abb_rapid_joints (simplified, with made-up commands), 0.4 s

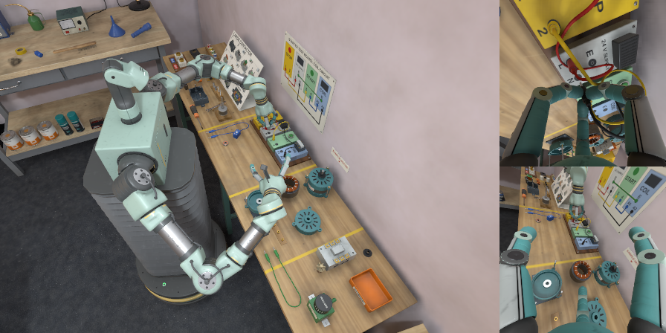R joints 46 43 -34 107 -94 72 -143, 503 -85 302, 15 93 -34, 97 -20 -11, 142, tips 0 -82 147, 71 41 147, -71 41 147. L joints 66 61 -77 93 -125 78 41, 542 369 95, 25 -14 -96, 84 52 15, 8, tips 0 14 132, 7 -4 138, -12 -7 132. Torso joints 418. Base. Camera 371 -786 1220, 4 62 -78, 100 -7 0
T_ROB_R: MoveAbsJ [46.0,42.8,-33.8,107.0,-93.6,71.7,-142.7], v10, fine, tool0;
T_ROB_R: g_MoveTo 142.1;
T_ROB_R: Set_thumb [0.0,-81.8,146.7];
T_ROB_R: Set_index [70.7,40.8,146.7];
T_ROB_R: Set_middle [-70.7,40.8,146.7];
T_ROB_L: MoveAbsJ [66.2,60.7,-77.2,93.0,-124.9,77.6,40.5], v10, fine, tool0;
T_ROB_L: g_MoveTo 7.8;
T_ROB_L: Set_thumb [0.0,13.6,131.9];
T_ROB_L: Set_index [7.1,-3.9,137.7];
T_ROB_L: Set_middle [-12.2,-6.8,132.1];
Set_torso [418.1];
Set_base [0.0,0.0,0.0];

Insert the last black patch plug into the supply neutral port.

T_ROB_L: MoveAbsJ [64.7,60.4,-77.1,92.6,-125.2,75.7,41.0], v30, fine, tool0;
T_ROB_L: g_MoveTo 0.0;
T_ROB_L: Set_thumb [0.0,2.3,122.8];
T_ROB_L: Set_index [1.4,-0.9,134.2];
T_ROB_L: Set_middle [0.2,5.8,118.5];
